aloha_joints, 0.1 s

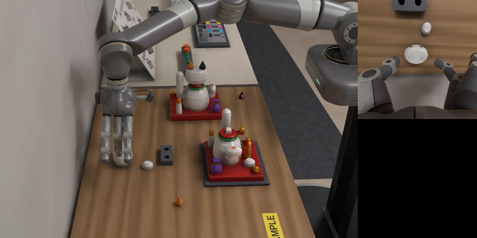R joints 8 77 65 52 -90 93 -78, 773 208 88, 1 5 -100, 4 100 5, 90, tips 0 -58 176, 30 125 157, 0 56 178, -30 125 157. Torso joints 762. Base. Camera 647 1365 904, -3 -84 -54, -100 4 0
[0.141, 1.344, 1.137, 0.899, -1.568, 1.617, -1.356, 0.59, 0.000, -0.058, 0.176, 0.030, 0.125, 0.157, 0.000, 0.056, 0.178, -0.030, 0.125, 0.157, 0.762, 0.000, 0.000, 0.000]

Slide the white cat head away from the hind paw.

[0.139, 1.374, 1.125, 0.900, -1.564, 1.581, -1.368, 0.60, 0.000, -0.058, 0.176, 0.030, 0.125, 0.156, 0.000, 0.056, 0.178, -0.030, 0.125, 0.156, 0.762, 0.000, 0.000, 0.000]
